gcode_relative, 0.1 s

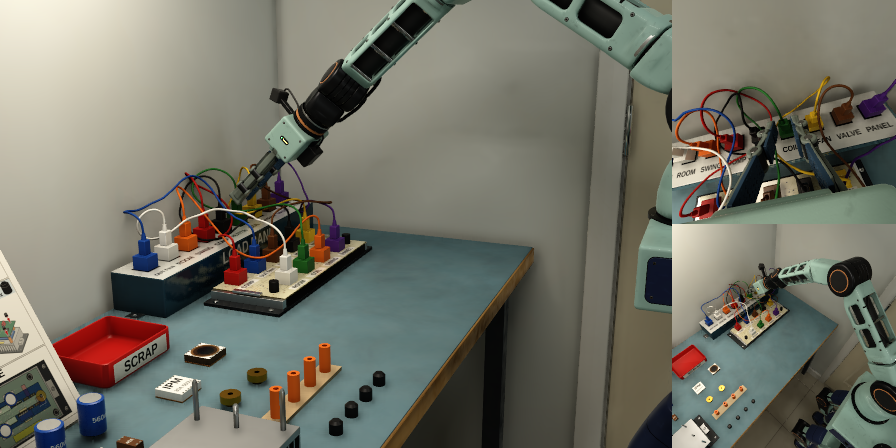R 807 -132 129, 71 0 -70, 0 -100 0, 26. Base. Camera 20 1166 479, 41 -87 -27, -91 -42 -1

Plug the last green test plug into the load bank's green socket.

G91 G1 X-7.8 Y-0.2 Z20.0 A0.0 B0.3 C-0.1 S66.1
